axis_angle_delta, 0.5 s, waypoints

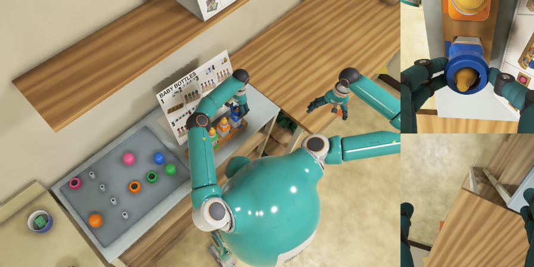R 150 -429 281, 0 0 -100, 75 66 0, 126, tips 0 -75 146, 12 74 147, -12 74 147. L 426 -171 142, -4 -2 -100, 98 20 -4, 43, tips 0 31 145, 12 -29 146, -12 -29 146. Base. Camera -221 445 1453, 41 -27 -87, -52 -85 2

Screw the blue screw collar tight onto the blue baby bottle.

right position: 0.0 0.0 0.1; rotation: 0.01 0.07 1.00 0.9
left position: 0.0 0.0 4.8; rotation: 0.40 -0.91 -0.06 0.7; gripper: 2.8; thumb: 0.0 -2.7 -0.9; index: 0.0 2.1 -0.5; middle: 0.0 2.2 -0.6
base: 0.0 0.0 0.0
